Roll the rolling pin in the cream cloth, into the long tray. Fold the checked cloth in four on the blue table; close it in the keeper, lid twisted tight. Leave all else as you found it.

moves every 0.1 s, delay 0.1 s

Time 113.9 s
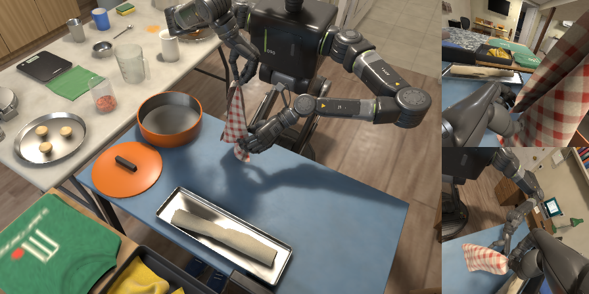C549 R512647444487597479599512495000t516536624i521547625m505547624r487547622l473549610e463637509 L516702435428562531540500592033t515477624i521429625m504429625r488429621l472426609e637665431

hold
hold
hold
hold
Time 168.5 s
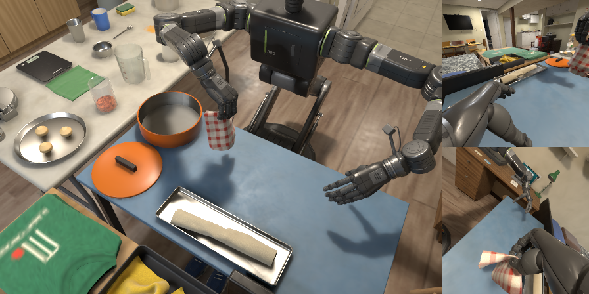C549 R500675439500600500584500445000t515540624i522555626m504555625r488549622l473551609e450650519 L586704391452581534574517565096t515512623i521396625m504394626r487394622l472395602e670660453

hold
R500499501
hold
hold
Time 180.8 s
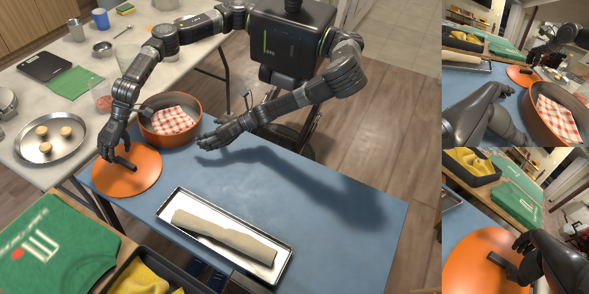C549 R412713425500600500447500415040t515519624i521574625m504574625r487575622l472577609e447663522 L485717456429554545553500585096t515512623i521396625m504394626r487394622l472395602e582638434

hold
hold
R502499501 L502499499
R503499500
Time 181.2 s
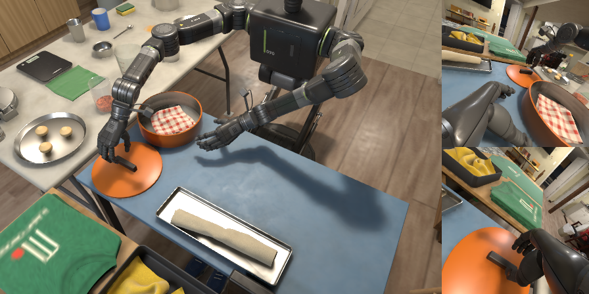C549 R412713425500600500447500415040t515519624i521574625m504574625r487575622l472577609e447663522 L485717456429554545553500585096t515512623i521396625m504394626r487394622l472395602e582638434

L502499499
hold
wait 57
R501500501
R502507501
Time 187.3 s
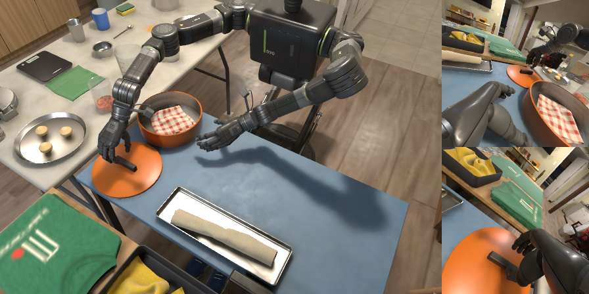C549 R412713425500600500447500415040t515519624i521574625m504574625r487575622l472577609e447663522 L485717456429554545553500585096t515512623i521396625m504394626r487394622l472395602e583638434

R503515501
R504519501
R504519501
R503518501
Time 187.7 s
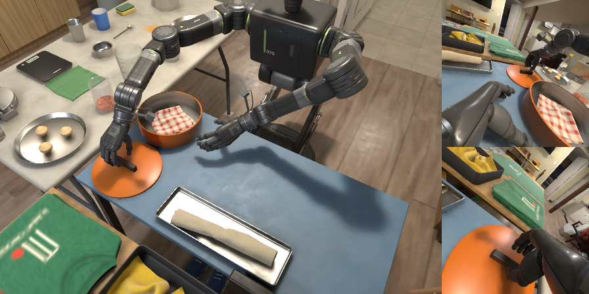C549 R413719425500600500447500415040t515519624i521574625m504574625r487575622l472577609e447666522 L485717456429554545553500585096t515512623i521396625m504394626r487394622l472395602e583638434

R503517501
R502511500
hold
hold
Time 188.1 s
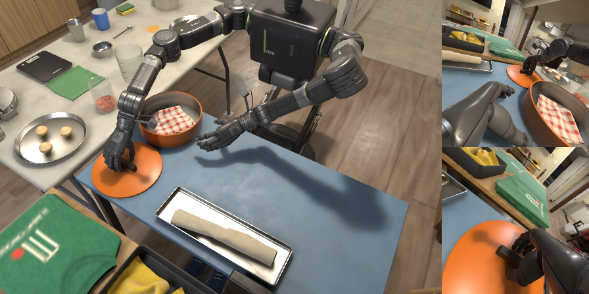C549 R414726425500600500447500415040t515519624i521574625m504574625r487575622l472577609e447669522 L485717456429554545553500585096t515512623i521396625m504394626r487394622l472395602e583638434

Rt500503500i500497500m500497500r500496500l500496500
Rt500505500i500495500m500495500r500494500l500494500
Ri500495500r500494500l500494500
Rt500504500i500495500m500495500r500494499l500495500
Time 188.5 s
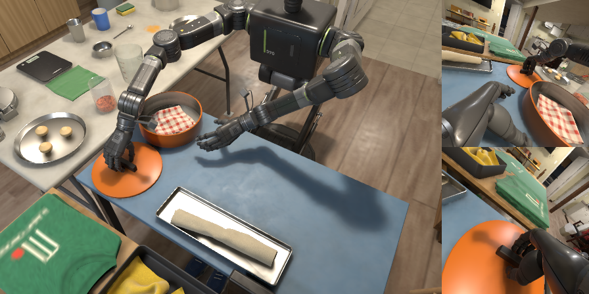C549 R414726425500600499447500415033t515523624i521570625m504570625r487570622l472572609e447669522 L485717456429554545553500585096t515512623i521396625m504394626r487394622l472395602e583638434

Rt500503500i500495500m500495500r500494499l500495500
Rt500503500i500495500m500495500r500494500l500495500
Rt500503500i500495500m500495500l500495500
Rt500504500i500494500m500495500r500495500l500495500
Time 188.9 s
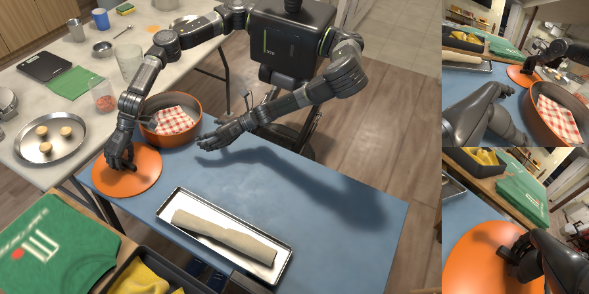C549 R414726425500600499447500415023t515526624i521565626m504564625r487563622l472566609e447669522 L485717456429554545553500585096t515512623i521396625m504394626r487394622l472395602e583638434

Rt500504500i500494500m500495500r500495500l500496500
Rt500504501i500493500m500495500r500495500l500496500
Rt500499500i500493499m500494499r500500499l500496500
Ri500492499m500500499r500501499l500496500
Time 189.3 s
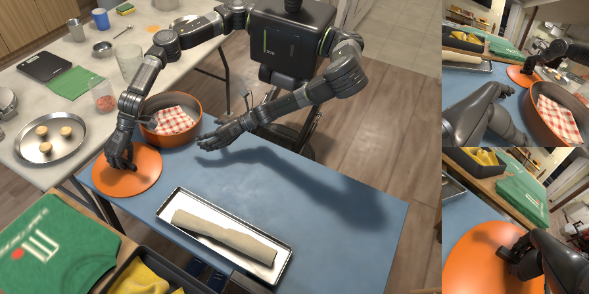C549 R414726425500600499447499415015t515529625i521559626m503559626r487559622l472560609e447669522 L485717456429554545553500585096t515512623i521396625m504394626r487394622l472395602e583638434

Rt501519494i499491496m501496498r500497499l500494500
Rt504537486i498484493m501493497r501497499
R502497501t506547476i498478489m501488495r501495498
R501482501i499477488r501495498l502497499
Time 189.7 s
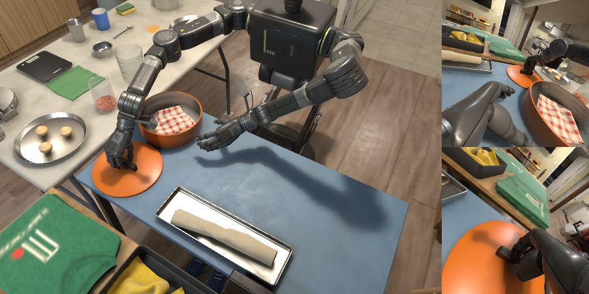C549 R414726425500600500447500415012t515530624i520557626m504558625r488558621l471556609e447669522 L485717456429554545553500585096t515512623i521396625m504394626r487394622l472395602e583638434

R501466501i499474487m501487493l502496499
R501454501i498472487l501498499
R503455504t502542477i498471486m500486493r500497499e498477501
R505460508
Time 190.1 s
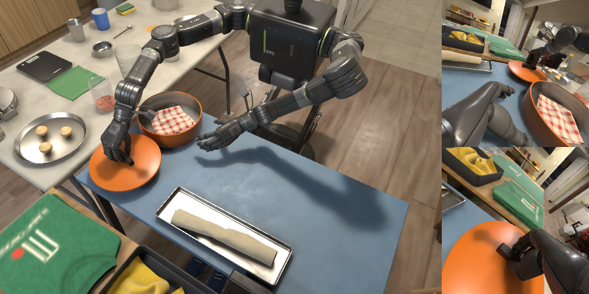C549 R414713425500600499447500415011t518533624i521560626m505557625r488556620l473553609e446665523 L485717456429554545553500585096t515512623i521396625m504394626r487394622l472395602e583638434

R508466512500499500500
R513473518500494500500
R517480525500488500500
R521487533501485500500
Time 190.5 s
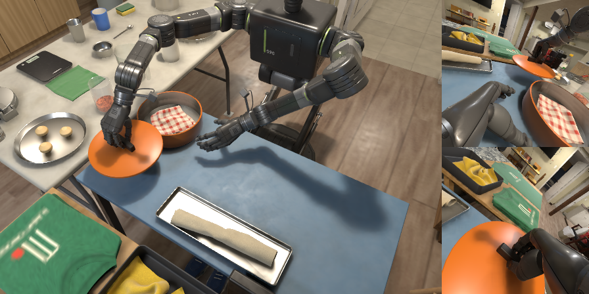C549 R417701431500600499452499412011t518532624i521559626m503557625r488556620l473553608e443658529 L485717456429554545553500585096t515512623i521396625m504394626r487394622l472395602e583638434

R525493539501484500500
R527497543500483500500e485502545
R529500545500481499500t501542478e488502548
R530501546501481499500
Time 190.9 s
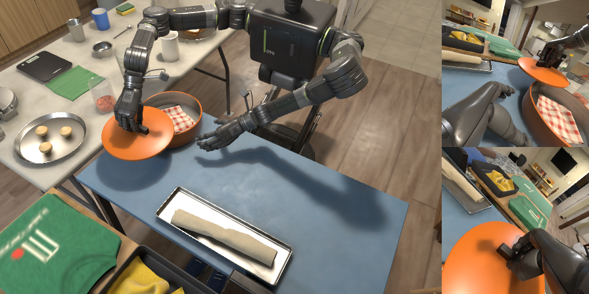C549 R426699447499600499473499404011t518532624i521559626m503557625r488555620l473553608e436658546 L485717456429554545554500584096t515512623i521396625m504394626r487394622l472395602e583638434

R531501546501481499500
R531503547501481499500
R531503547500481499500t500542477
R531503548500481500500
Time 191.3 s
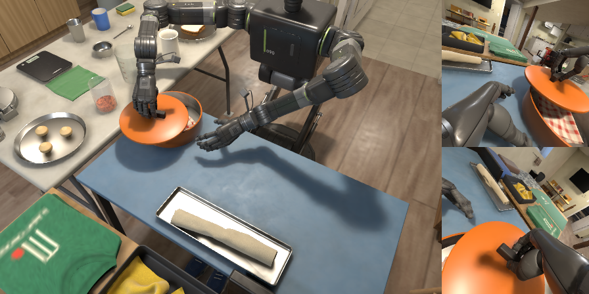C549 R438700465500600500499500400011t518532624i521559626m503557625r488556620l473553608e433659565 L485717456429554545553500584096t515512623i521396625m504394626r487394622l472395602e583638434

R529502544500482500500
R519501529501488499500
R509500511501495499500
hold
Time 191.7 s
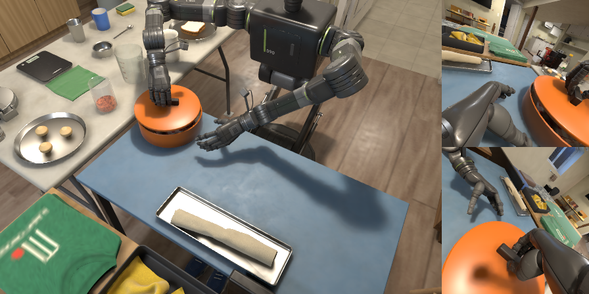C549 R447701480500600500518500402011t517532624i521559626m503557625r488556621l473554608e434661580 L485717456429554545553500584096t515512623i521396625m504394626r487394622l472395602e583638434

L501499500
hold
R501498501t499541478m502486493
hold
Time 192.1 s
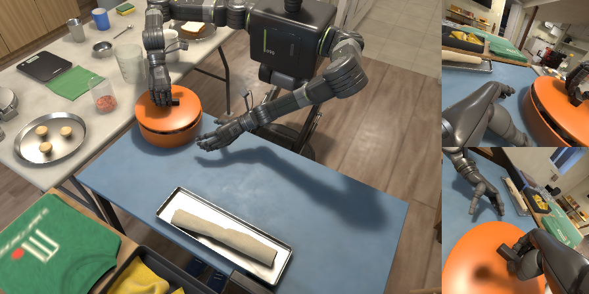C549 R447702480500600500519500402011t517532624i521559626m503557625r488556621l473554608e434661580 L485717456429554545553500585096t515512623i521396625m504394626r487394622l472395602e583638434

hold
hold
Rl500500501
hold
hold
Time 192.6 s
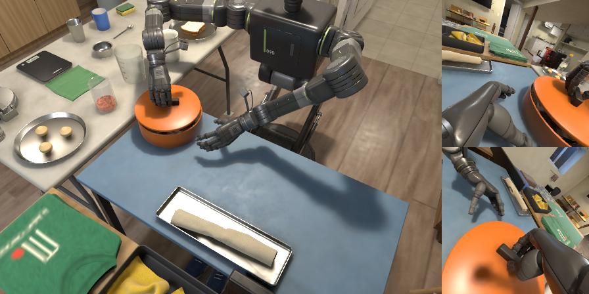C549 R447702480500600500519500402011t517532624i521559626m503557625r488556621l472554609e434661580 L485717456429554545553500585096t515512623i521396625m504394626r487394622l472395602e583638434

Rt499541478m502485492l501497499
hold
hold
hold
hold
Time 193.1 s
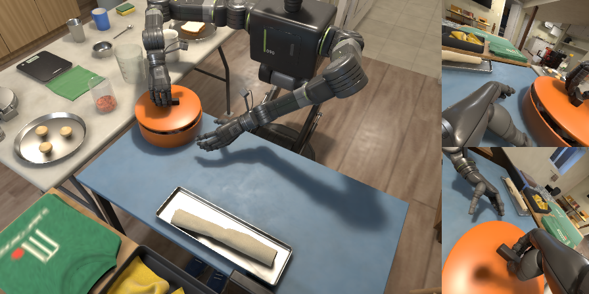C549 R447702480500600500519500402011t517532624i521559626m505557625r488556621l472554609e434661580 L485717456429554545553500585096t515512623i521396625m504394626r487394622l472395602e583638434

hold
R502502500 L495503504
R504505499 L489508508e481504506
R504508498e500499499 L486510511e475504508
R504507498 L487509510e475501511
R503505499 L488507509e476500512
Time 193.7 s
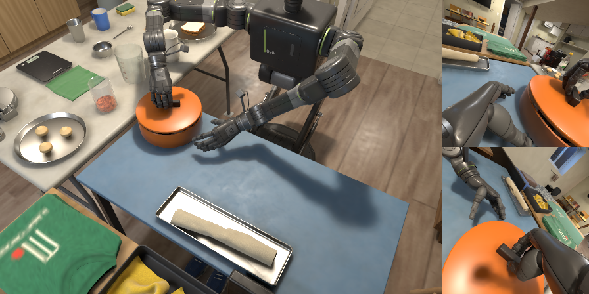C549 R448704479500600500519500402011t517532624i521559626m505557625r488556621l472554609e434662580 L481720458429554545554500584096t515512623i521396625m504394626r487394622l472395602e577639436

R503504500 L489505508e476497514
R501504501 L490503508e477496515
R501504501 L491502507e479495515
L493501505e482492515
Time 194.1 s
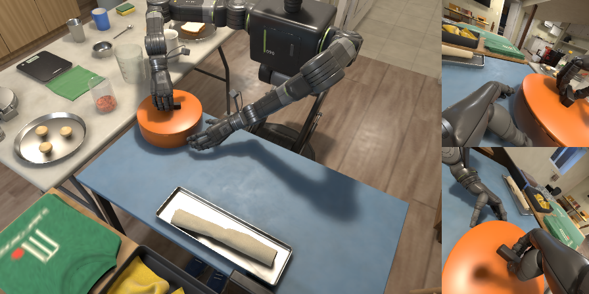C549 R449706479500600500519500402011t516531624i521558626m505557625r488556621l472553609e434662579 L476722462429554545554500584096t515512623i521396625m504394626r487394622l472395602e568639441

L495500504e485494513
L495499504e486494513
Rt499542478i498473487m500486493l502498499 L495499504e489496510
Li501499500e493497507
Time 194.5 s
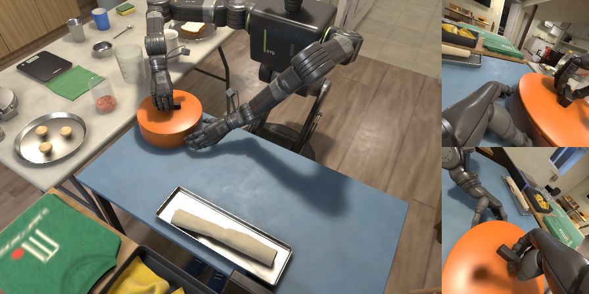C549 R449707479500600499519499402011t516531624i521558626m505557625r488556621l472553609e434662580 L473723463429554545553500585096t515512623i520394624m504394626r487394622l472395602e562636446

L498499503
L499499503
Lt502499501i502502501
Lt502498501
